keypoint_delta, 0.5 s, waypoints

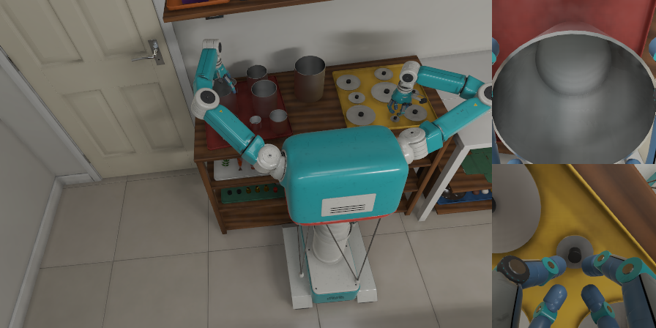R 547 1203 1130, 1 100 0, -100 1 -6, 23, tips 0 -18 123, 18 0 123, 0 18 123, -18 0 123. L -239 1106 1270, 0 100 -1, -52 -1 -86, 126, tips 0 77 121, 77 0 121, 0 -77 120, -77 0 121. Base. Camera 1267, -9 80 59, 99 11 0

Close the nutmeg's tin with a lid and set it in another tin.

R501500501498500499498500498t500500500i500500500m500500500r500500500 L500510500502500501502498501t500500500i500500499m500500500r500500499 B499500500
